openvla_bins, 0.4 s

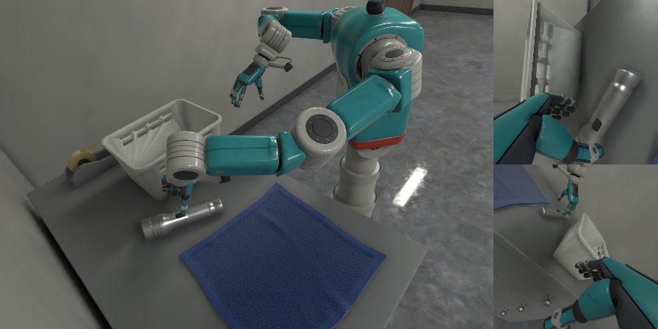R 8 -164 743, 0 80 60, -83 33 -44, 63, tips 10 -8 81, 14 69 82, 3 70 83, -8 70 80, -19 69 68. L -128 72 564, -14 87 48, 34 50 -80, 52, tips 10 0 82, 14 -62 83, 3 -62 83, -8 -62 80, -18 -63 71. Camera 476, -11 -75 -65

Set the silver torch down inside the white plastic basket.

128 128 128 128 128 128 255 128 128 128 128 128 128 128 128 128 128 128 128 128 128 128 129 131 131 129 127 128 210 128 128 128 128 128 128 128 128 128 128 128 128 128 128 128
